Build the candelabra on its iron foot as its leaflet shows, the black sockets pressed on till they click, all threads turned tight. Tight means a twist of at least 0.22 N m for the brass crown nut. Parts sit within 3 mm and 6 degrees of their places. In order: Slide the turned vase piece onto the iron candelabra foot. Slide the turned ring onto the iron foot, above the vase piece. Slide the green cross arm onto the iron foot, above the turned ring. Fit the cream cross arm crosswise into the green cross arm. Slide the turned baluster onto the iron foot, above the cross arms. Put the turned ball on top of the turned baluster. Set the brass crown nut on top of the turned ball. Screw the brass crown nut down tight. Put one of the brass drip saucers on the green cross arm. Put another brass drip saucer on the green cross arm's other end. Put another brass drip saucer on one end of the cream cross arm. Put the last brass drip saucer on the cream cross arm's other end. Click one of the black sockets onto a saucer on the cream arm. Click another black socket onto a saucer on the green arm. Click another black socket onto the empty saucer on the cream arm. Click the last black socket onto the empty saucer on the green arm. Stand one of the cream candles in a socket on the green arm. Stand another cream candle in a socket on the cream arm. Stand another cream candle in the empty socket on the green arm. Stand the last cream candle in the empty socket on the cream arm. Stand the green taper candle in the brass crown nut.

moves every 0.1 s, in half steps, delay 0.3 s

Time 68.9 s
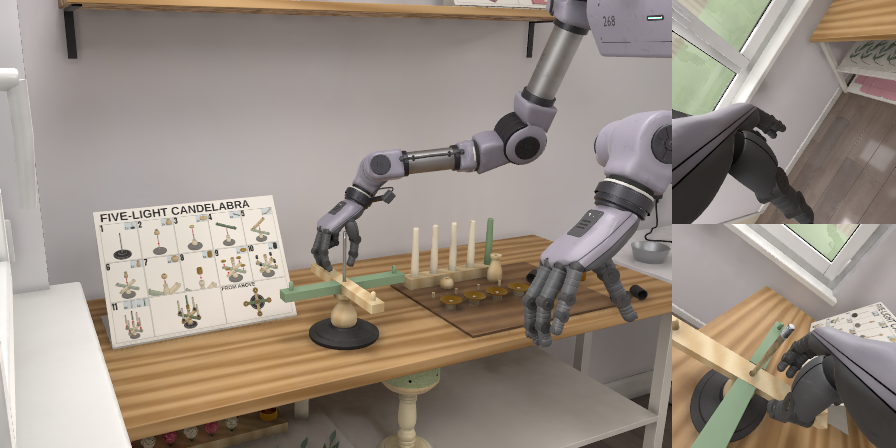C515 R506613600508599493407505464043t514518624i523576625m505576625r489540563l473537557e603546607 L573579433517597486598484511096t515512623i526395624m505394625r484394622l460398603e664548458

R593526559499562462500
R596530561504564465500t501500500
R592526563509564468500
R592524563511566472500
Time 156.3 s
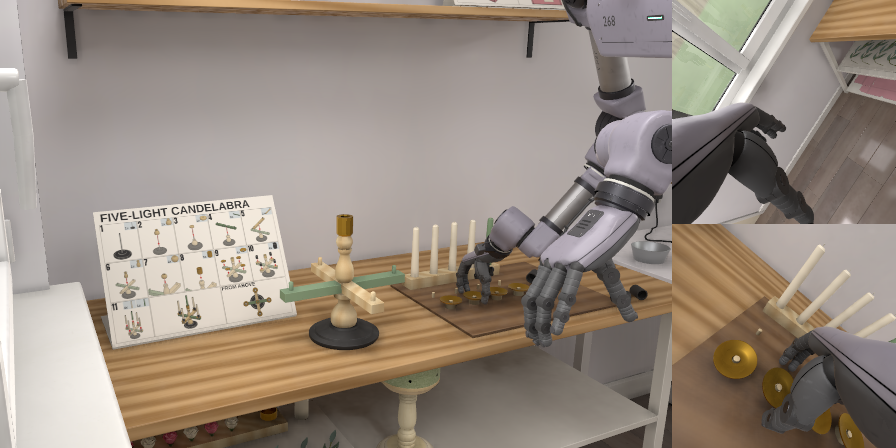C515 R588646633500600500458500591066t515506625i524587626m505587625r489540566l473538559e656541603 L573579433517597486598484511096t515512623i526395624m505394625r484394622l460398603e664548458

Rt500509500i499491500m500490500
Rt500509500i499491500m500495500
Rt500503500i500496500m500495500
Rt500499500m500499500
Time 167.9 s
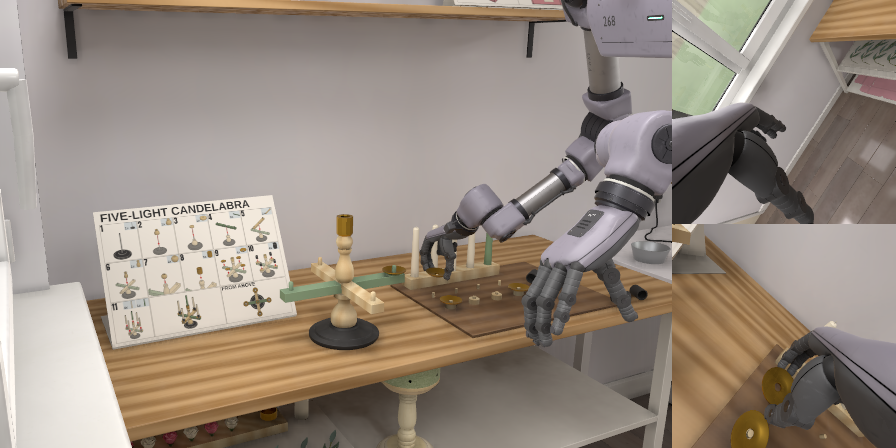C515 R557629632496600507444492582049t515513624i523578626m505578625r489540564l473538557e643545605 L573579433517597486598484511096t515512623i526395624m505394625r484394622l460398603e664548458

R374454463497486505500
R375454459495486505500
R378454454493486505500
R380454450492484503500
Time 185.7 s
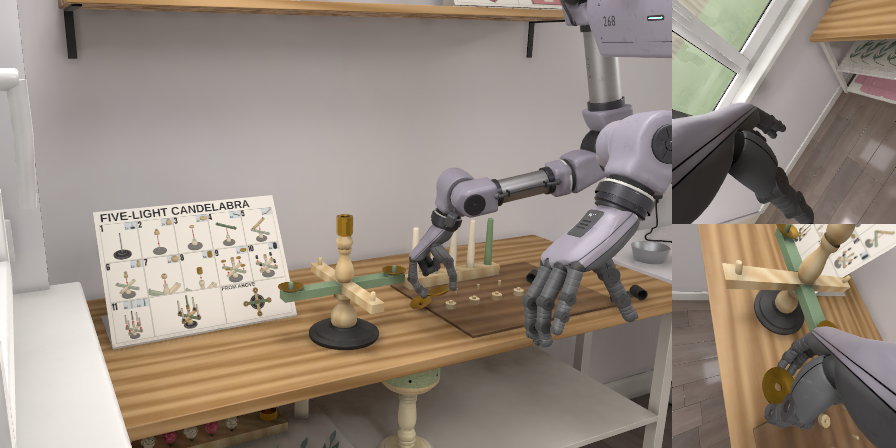C515 R552622581532594487409535524049t515514624i523578626m505578626r489540563l473538557e638551582 L573579433517597486598484511096t515512623i526395624m505394625r484394622l460398603e664548458

R414448450495438527500
R420454449495438529500
R431464453497444529500
R447480462498454525500
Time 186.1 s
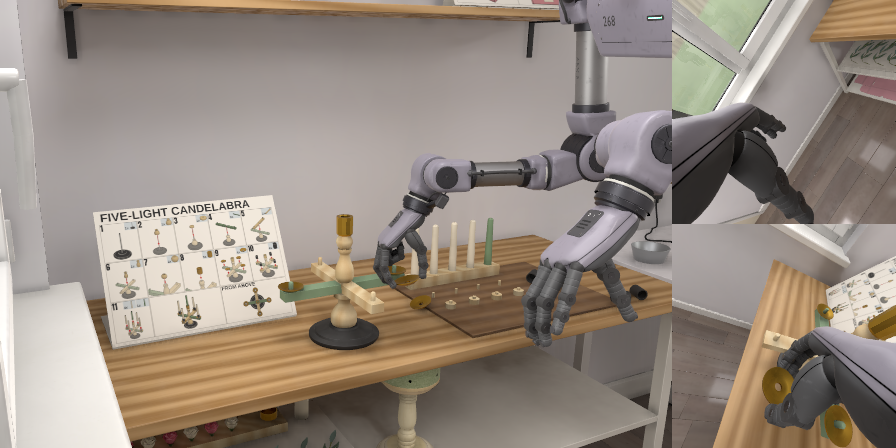C515 R533611570520598495404519477049t515514624i523578626m505578626r489540563l473538557e626553579 L573579433517597486598484511096t515512623i526395624m505394625r484394622l460398603e664548458

R463498476501468518500
R482520487502482510500
R493532495501492504500
R500524500
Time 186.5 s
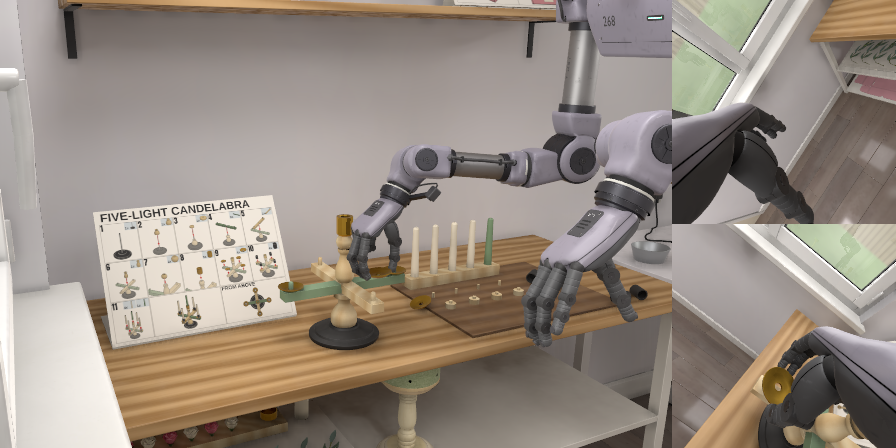C515 R521607562504600499416503446049t515514624i523578626m505578626r489540563l473538557e618553577 L573579433517597486598484511096t515512623i526395624m505394625r484394622l460398603e664548458

R500508502
hold
hold
R502504498498500498500
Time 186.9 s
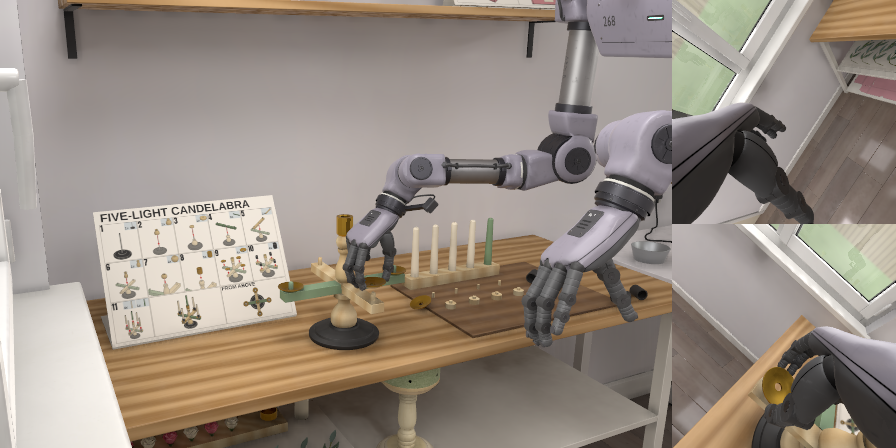C515 R520611561502600499418501443049t515514624i523578626m505578626r489540563l473538557e617553577 L573579433517597486598484511096t515512623i526395624m505394625r484394622l460398603e664548458

R501510496497500496500
R502512498
R500510498
R500510500
R500512500
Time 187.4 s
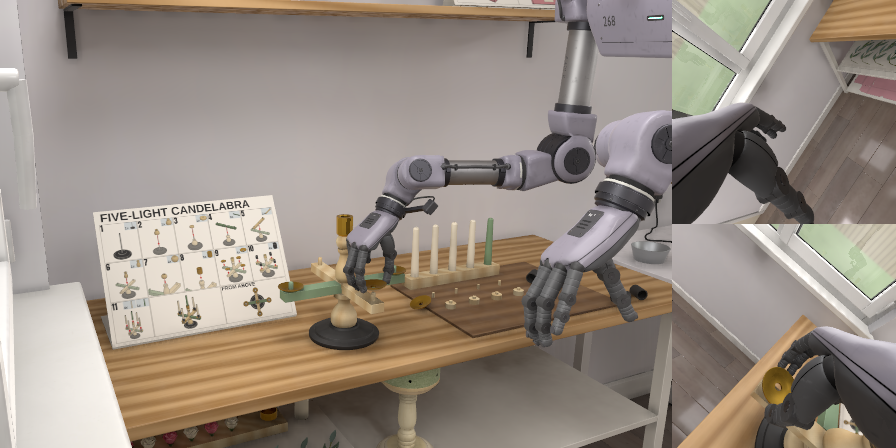C515 R520613561504600498418502443049t515514624i523578626m505578626r489540563l473538557e616553578 L573579433517597486598484511096t515512623i526395624m505394625r484394622l460398603e664548458

R500516500
R500518500
R500516500
R500514500
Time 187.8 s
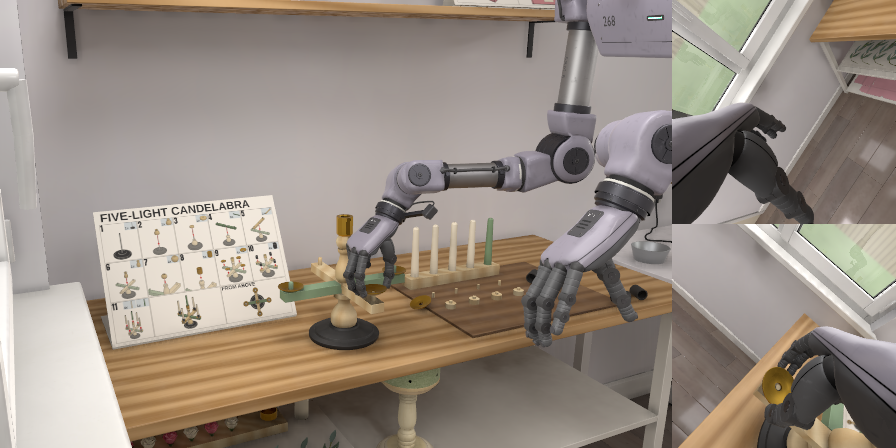C515 R520616561504600498418502443049t515514624i523578626m505578626r489540563l473538557e616553577 L573579433517597486598484511096t515512623i526395624m505394625r484394622l460398603e664548458

R500510500
hold
hold
hold
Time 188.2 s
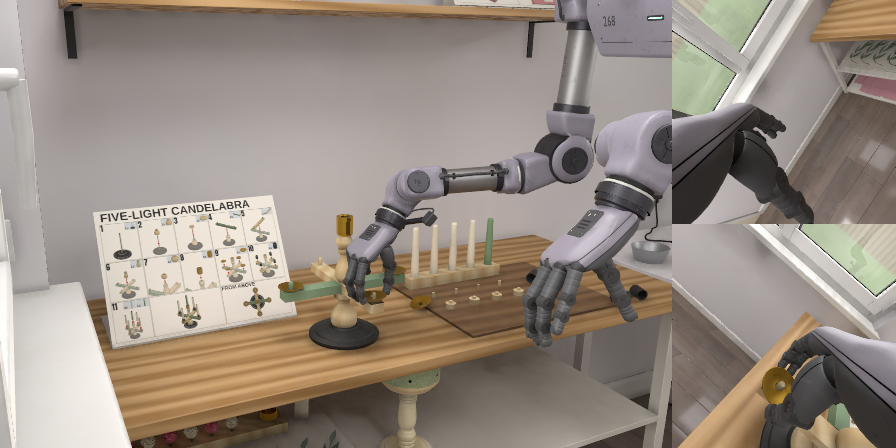C515 R520619561504600498418502443049t515514624i523578626m505578626r489540563l473538557e615553577 L573579433517597486598484511096t515512623i526395624m505394625r484394622l460398603e664548458

Rt500501500i500499500m500499500
Rt501500500i500499500m500499500
Rt500499500i500501500m500501500
hold
Rt500499500i500502500m500502500
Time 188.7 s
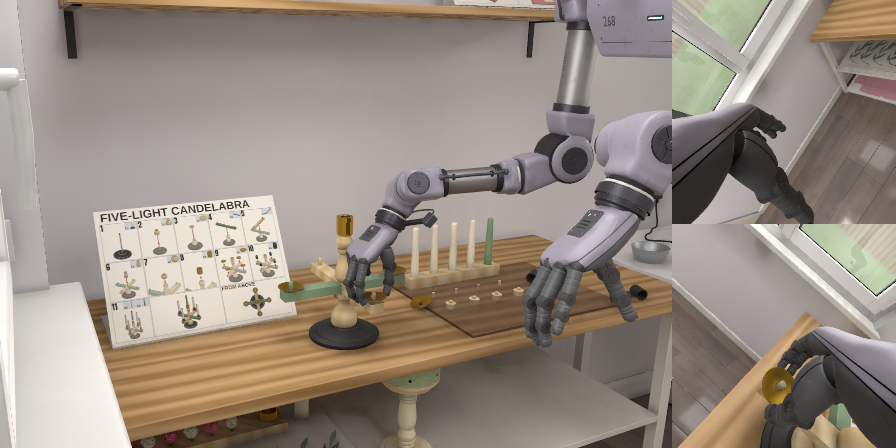C515 R520619561504600498418502443050t515513624i523578626m505578626r489540563l473538557e615553577 L573579433517597486598484511096t515512623i526395624m505394625r484394622l460398603e664548458

Rt500498500i500502500m500502500
Rt500497500i500503500m500503500
Rt500499500i500503500m500503500r500500501l500500501
Rr500500502
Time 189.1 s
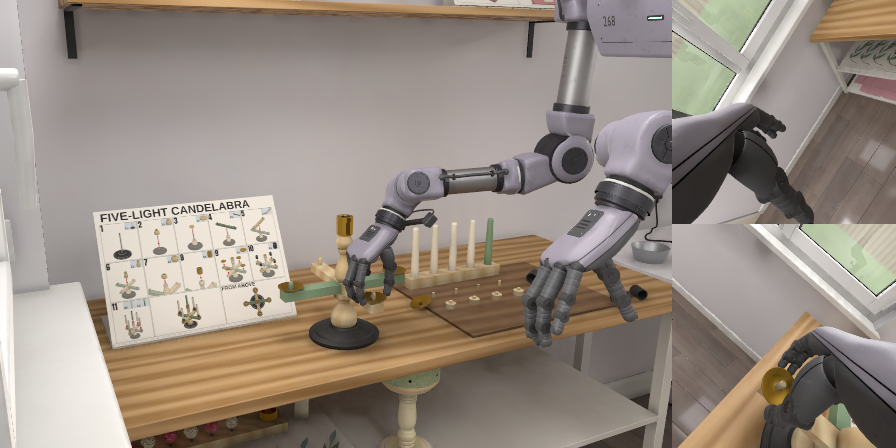C515 R520619561504600498418502443055t515511624i524581626m505581626r489540563l473538557e615553577 L573579433517597486598484511096t515512623i526395624m505394625r484394622l460398603e664548458

Rt500501500l500500502
R500486502t500497500i500503500m500503500r500500502
R500462502500498500500t500495500i500505499m500505499
R508452511504488497500t500496500
R521460527508474497500i500502500
R538476542511458494500
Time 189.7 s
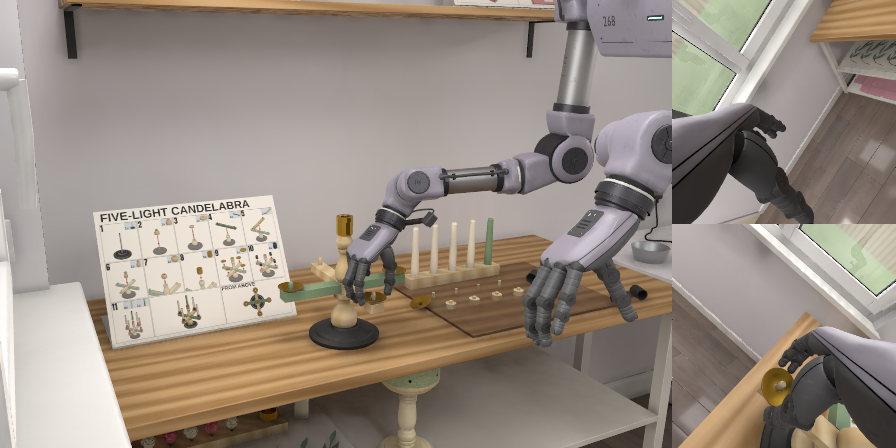C515 R520617561504600498418502443060t515510624i524584626m505584626r489540566l473538559e616553578 L573579433517597486598484511096t515512623i526395624m505394625r484394622l460398603e664548458

R554492556514444489500
R565508562514438485500
R576522564513436483500
R585534567511436480500
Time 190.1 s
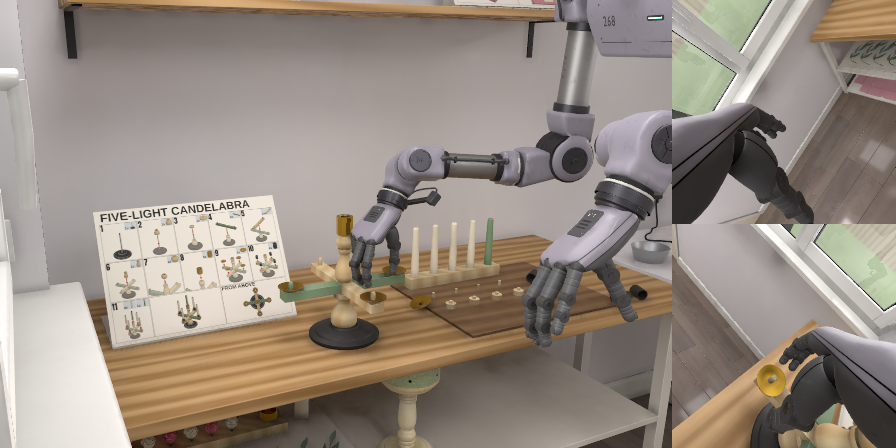C515 R526609568506600506434509426066t515507624i524587626m505588625r489540566l473538559e617552587 L573579433517597486598484511096t515512623i526395624m505394625r484394622l460398603e664548458

R591542570506436477500
R593540571502436475500
R595536571496438476500
R598534572490438475500
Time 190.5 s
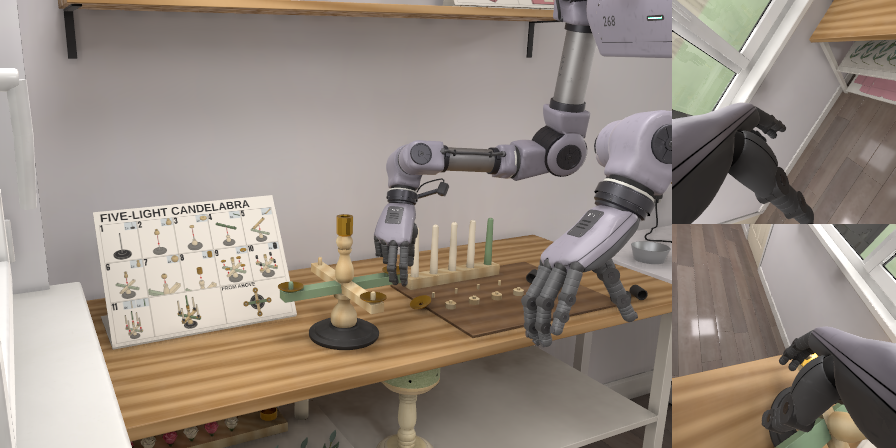C515 R543614582512597520476522406066t515507624i524587626m505588625r489540566l473538559e619551598 L573579433517597486598484511096t515512623i526395624m505394625r484394622l460398603e664548458

R598528574485442474500
R595524571481446475500
R586518564480454479500
R568512551483466485500
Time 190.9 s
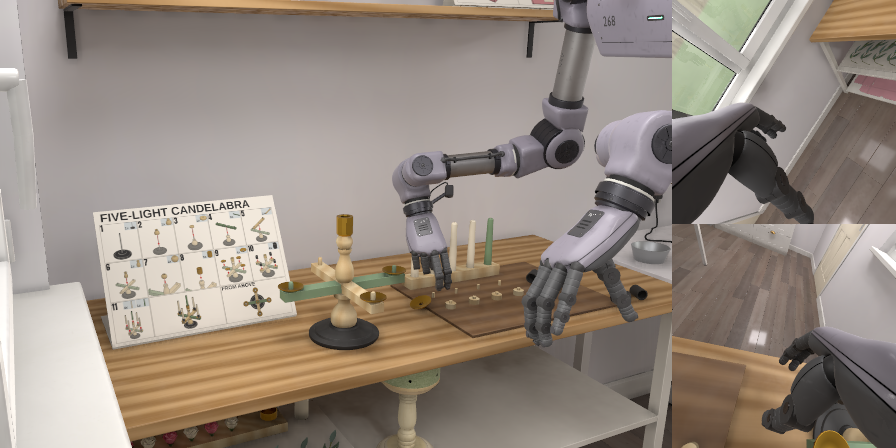C515 R563622597518596523523518404066t515507624i524587626m505588625r489540566l473538559e621548608 L573579433517597486598484511096t515512623i526395624m505394625r484394622l460398603e664548458

R551508538488476488500
R530504521492486491500
R512502508
hold
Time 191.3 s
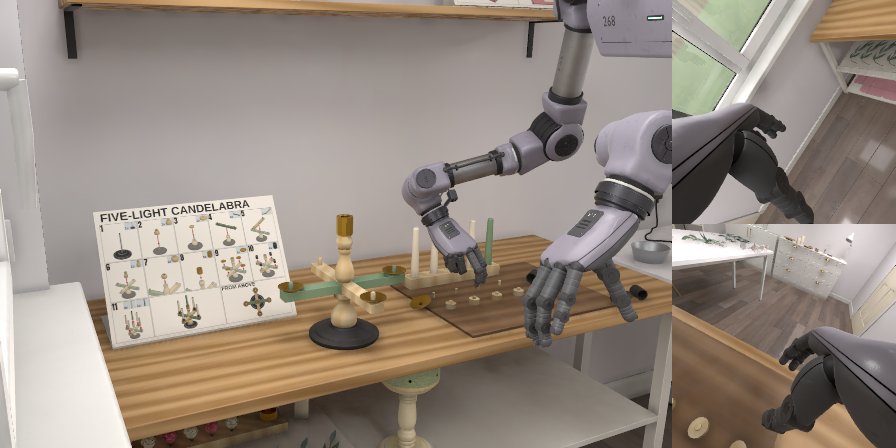C515 R580625609525595517552502415066t515507624i524587626m505588625r489540566l473538559e624545614 L573579433517597486598484511096t515512623i526395624m505394625r484394622l460398603e664548458

hold
hold
B503497500
B511489501
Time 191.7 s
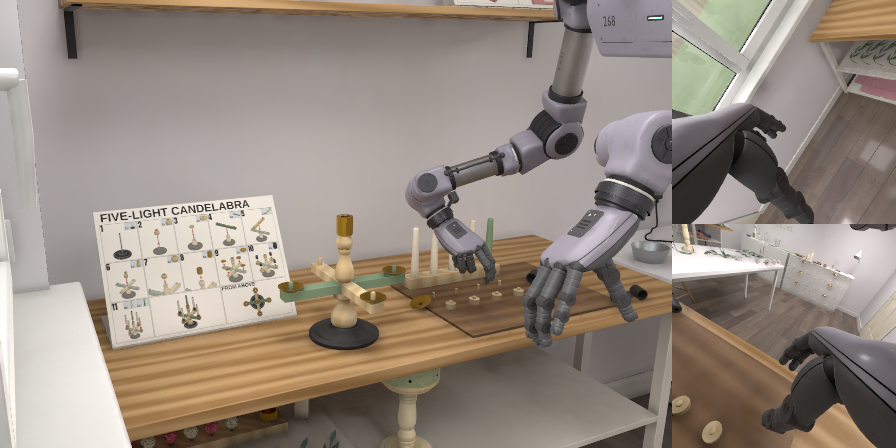C515 R582625611527595516556498417066t515507624i524587626m505588625r489540566l473538559e623545615 L573579433517597486598484511096t515512623i526395624m505394625r484394622l460398603e664548458

B522478502
B532468503
B538462503
B539461503
R500500500 B535465503
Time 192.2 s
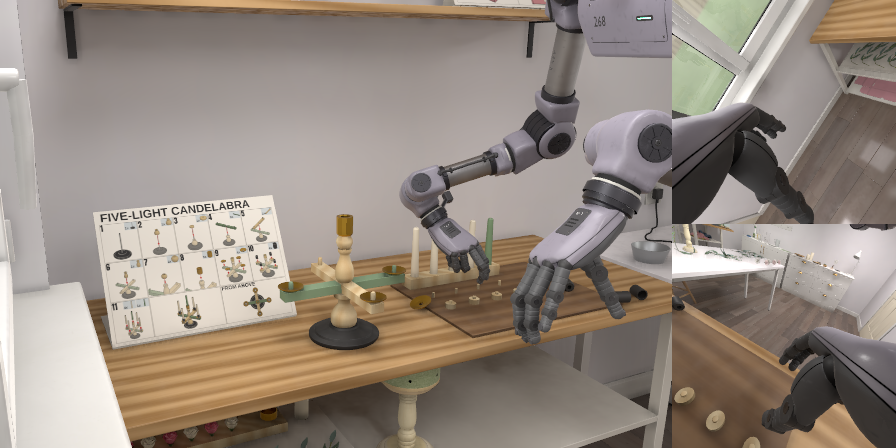C515 R575625616527595516556498417066t515507624i524587626m505588625r489540566l473538559e614545621 L566579437517597486598484512096t515512623i526395624m505394625r484394622l460398603e655548465

B526474502
B515485501
hold
hold
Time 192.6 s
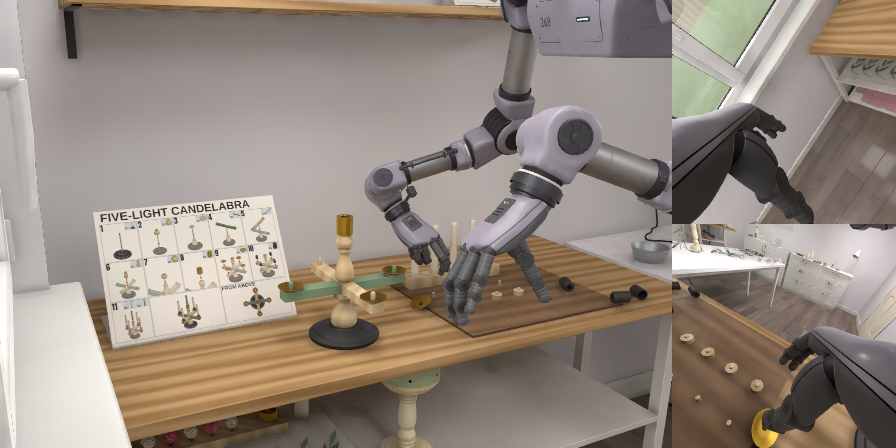C515 R556625629527595516557498418066t515507624i524587626m505588625r489540566l473538559e596545633 L549579450517598486598484513096t515512623i526395624m505394625r484394622l460398603e639548478

hold
hold
hold
hold
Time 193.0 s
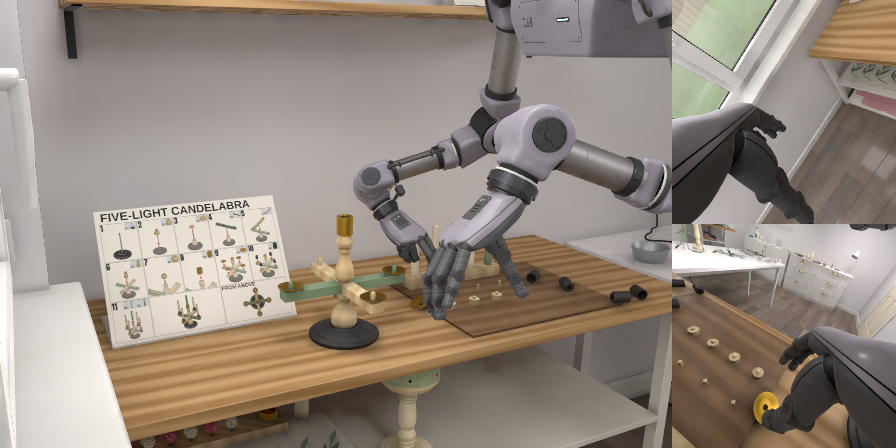C515 R554625630527595516557498418066t515507624i524587626m505588625r489540566l473538559e594545634 L547579452518597486598484513096t515512623i526395624m505394625r484394622l460398603e637548479

R500534502
R498566502500502500500
R498572498
R498558500500498502500
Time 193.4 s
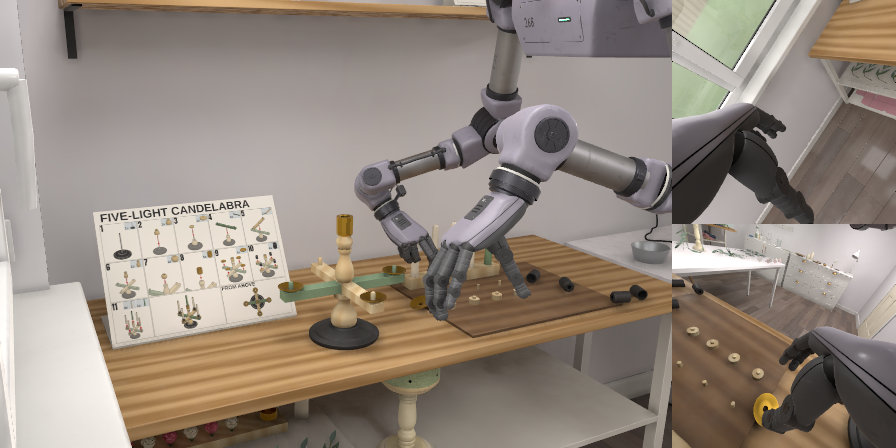C515 R554626630527595516557498418066t515507624i524587626m505588625r489540566l473538559e593546633 L547579452517597486598484513096t515512623i526395624m505394625r484394622l460398603e637548478

R500532502
hold
R500500502
hold
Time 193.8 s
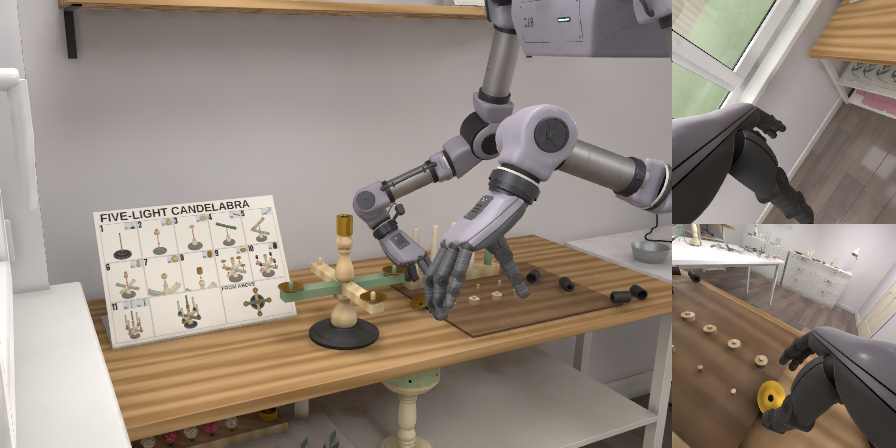C515 R554640630527595516557498418066t515507624i524587626m505588625r489540566l473538559e585548626 L546579452517597486598484513096t515512623i526395624m505394625r484394622l460398603e637548479

R500502500
R502506500500506500500
R502514500500510500500
R500526500500512500500
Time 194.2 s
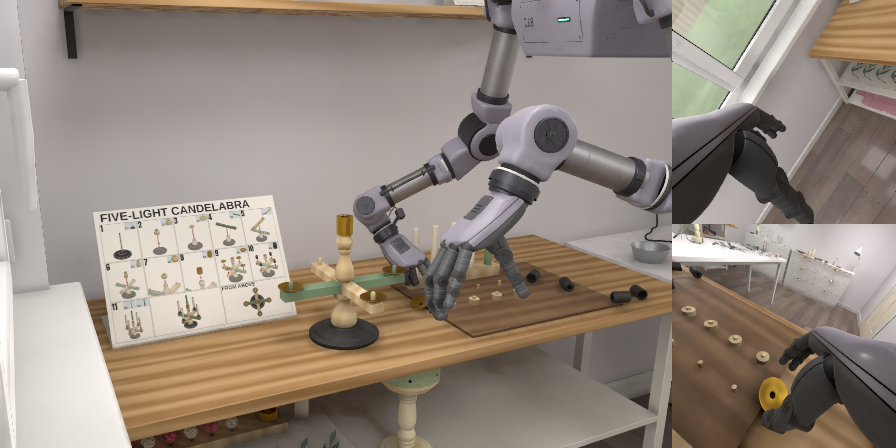C515 R554640631526595516557498418066t515507624i524587626m505588625r489540566l473538559e586548626 L546579452517597486598484513096t515512623i526395624m505394625r484394622l460398603e637548479

R500536498500510500500
R500536498500506500500
R500532498
R500518498
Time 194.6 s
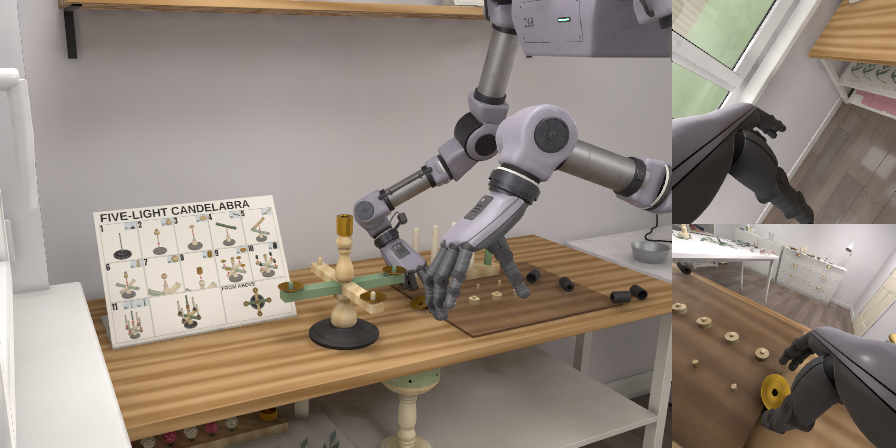C515 R554645630528595514550498414066t515507624i524587626m505588625r489540566l473538559e581548625 L546579452517597486598484513096t515512623i526395624m505394625r484394622l460398603e637548479

hold
R502500502
Rt500502500i500499500m500498500
Rt500506500i500496500m500495500
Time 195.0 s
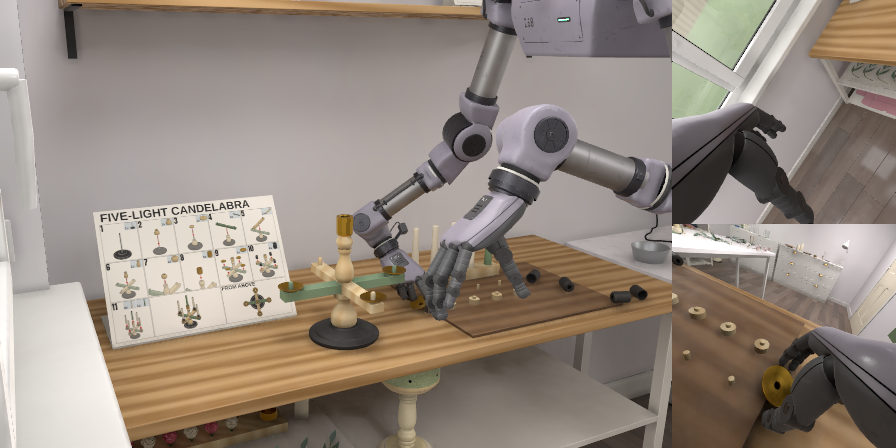C515 R554650630528595514550498413066t515507624i524587626m505588625r489540566l473538559e576548622 L546579452517597486598484513096t515512623i526395624m505394625r484394622l460398603e637548479

Rt500509500i499492500m500492500
Rt500505500i499490500
Rt500504500i500496500m500495500
Rt500503500i500495500m500495500
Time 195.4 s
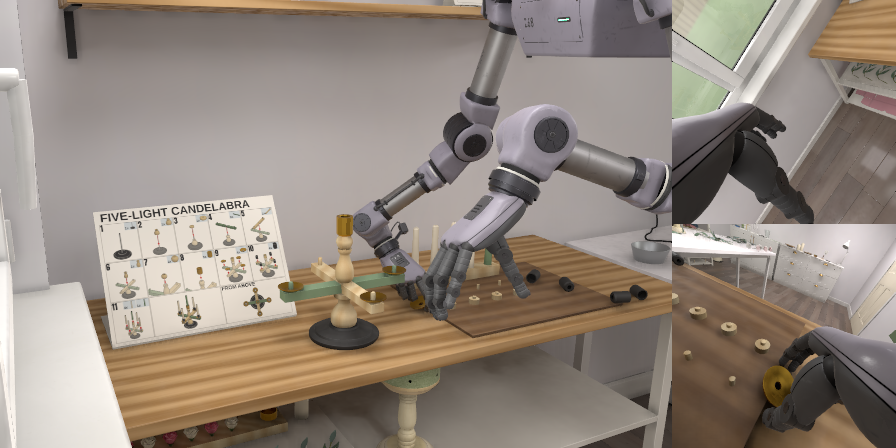C515 R554650630528595514550498413057t515512624i524584626m505583625r489540566l473538559e576548622 L546579452517597486598484513096t515512623i526395624m505394625r484394622l460398603e637548478

hold
Rt500501500i500498500m500501500r500500499
Rm500501500l500500499
Rr500500498l500500498
Rt500502500m500498500
Ri500498500
hold
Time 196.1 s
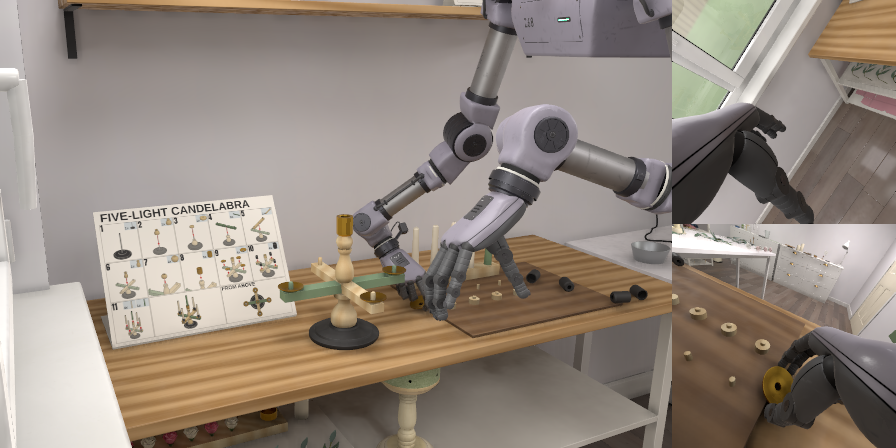C515 R554650630528595514550498413050t515514625i523580626m505579625r489540565l473538558e576548622 L546579452517597486598484513096t515512623i526395624m505394625r484394622l460398603e637548478

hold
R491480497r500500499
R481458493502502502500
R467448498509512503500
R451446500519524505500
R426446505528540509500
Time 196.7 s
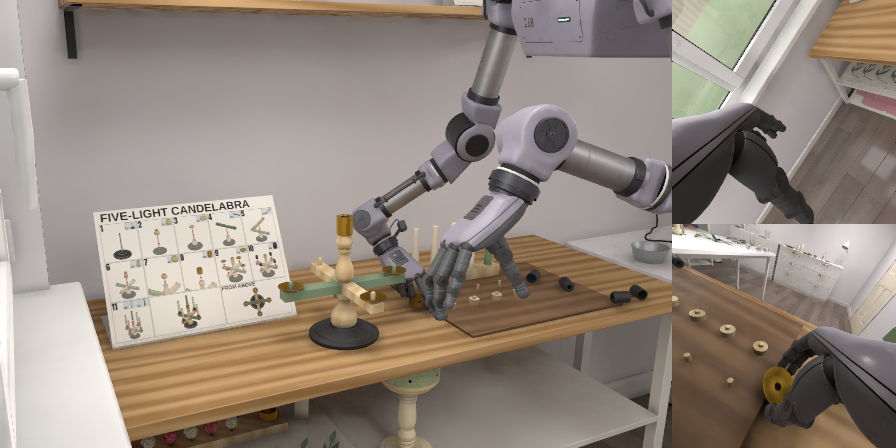C515 R552645630527595514549499413050t515514625i523579626m505579625r489540563l473538557e580548624 L546579452517597486598484513096t515512623i526395624m505394625r484394622l460398603e637548478

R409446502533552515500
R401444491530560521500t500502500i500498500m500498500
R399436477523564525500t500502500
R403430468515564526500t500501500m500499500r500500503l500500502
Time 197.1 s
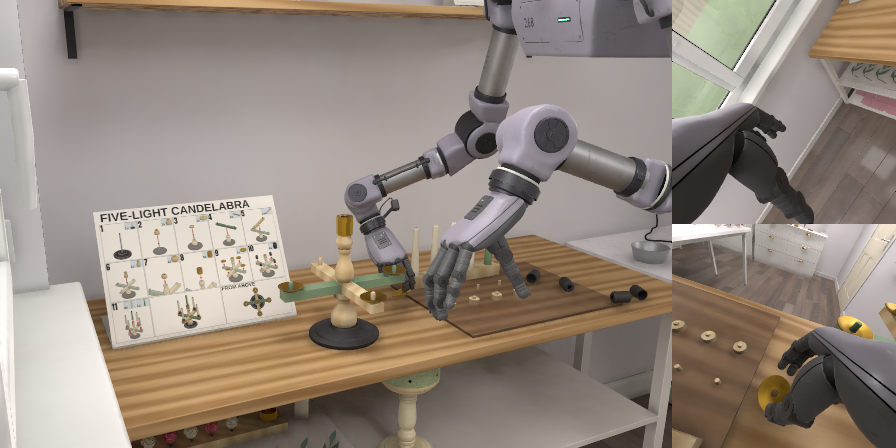C515 R537634630527593525524519405047t515516625i523578626m505578625r489540563l473538557e584547630 L546579452517597486598484513096t515512623i526395624m505394625r484394622l460398603e637548478

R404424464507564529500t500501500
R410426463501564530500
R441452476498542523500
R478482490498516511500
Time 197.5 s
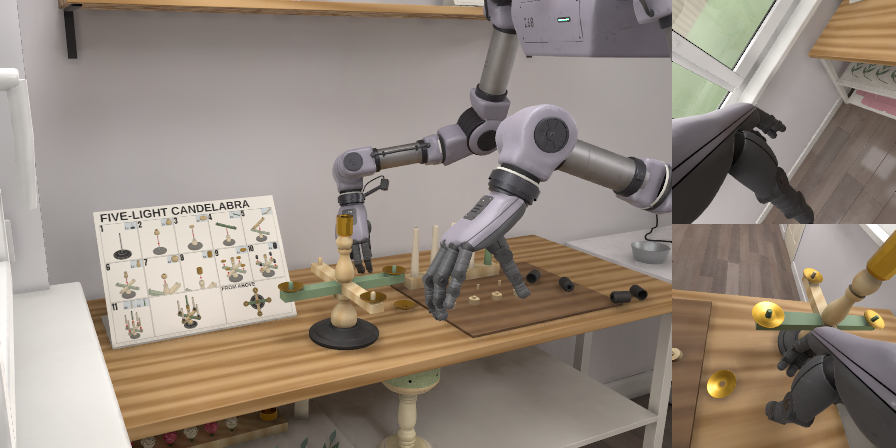C515 R516619624521594525474530408044t515517625i523576626m505576625r489540565l473538559e587546633 L546579452517597486598484513096t515512623i526395624m505394625r484394622l460398603e637548478

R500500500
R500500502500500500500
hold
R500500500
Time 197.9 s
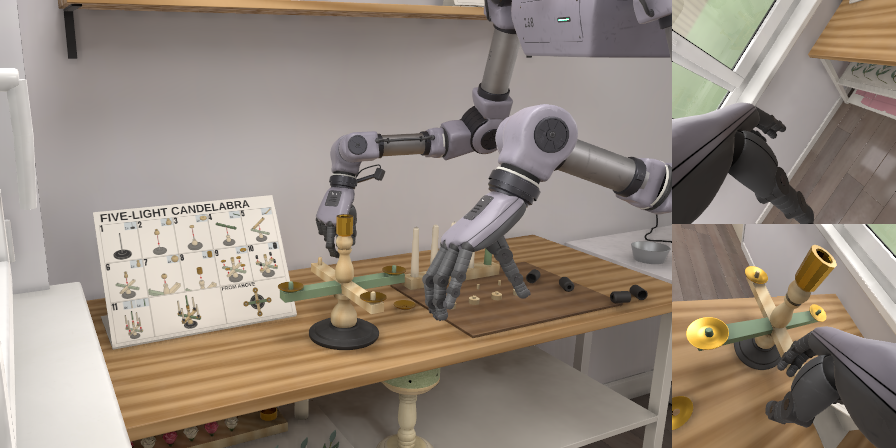C515 R508613621516596521454526415044t515517625i523576626m505576625r489540566l473538559e588545634 L547579452517597486598484513096t515512623i526395624m505394625r484394622l460398603e637548478

R515510504498494498500t500497500i500503500m500504500
R539526512493484497500t500493500i501507500m500507500
R563546522488476500500t500490500i501510500m500510500
R577564525482474503500t500492500
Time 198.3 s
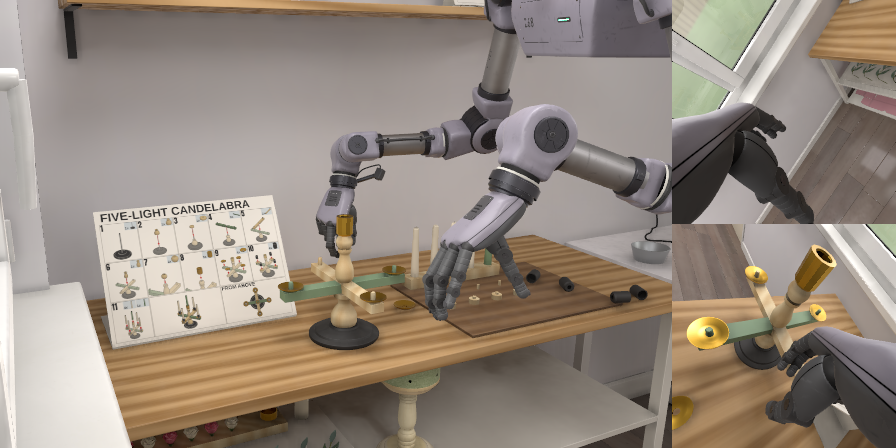C515 R509613621516597521455526414045t515517625i523577626m505577625r489540566l473538559e589545635 L546579452517597486598484513096t515512623i526395624m505394625r484394622l460398603e637548478

R586574526481478505500t500495500
R590574525479484510500
R588568525482490511500
R579558521486496513500
